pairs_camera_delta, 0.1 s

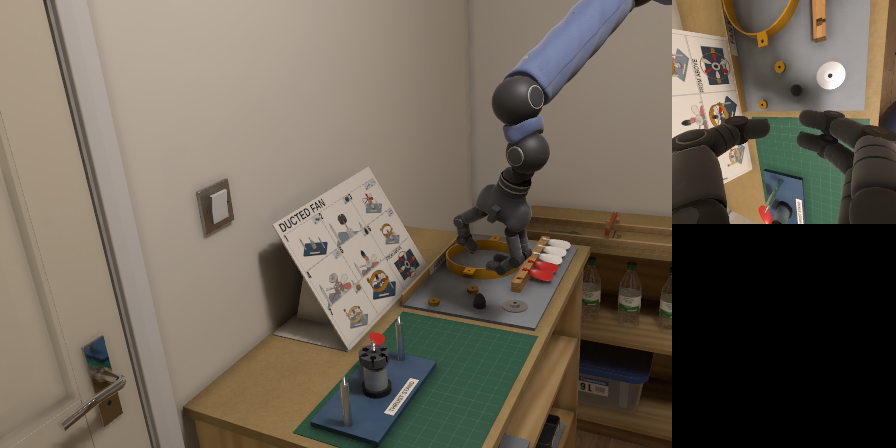R 304 70 1333, -17 76 62, 74 52 -43, 33, tips 0 -28 158, 15 27 160, -15 27 161. Base. Camera 705, -10 -93 -35

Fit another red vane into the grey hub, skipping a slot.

position x=+30 y=-10 z=+23 rotation rx=+11.7 ry=-8.1 rz=-14.5 grip=-1 index index_x=+0 index_y=+0 index_z=+0 middle middle_x=+0 middle_y=+0 middle_z=+0 | base forward=+0 left=+0 turn_left=+0.0
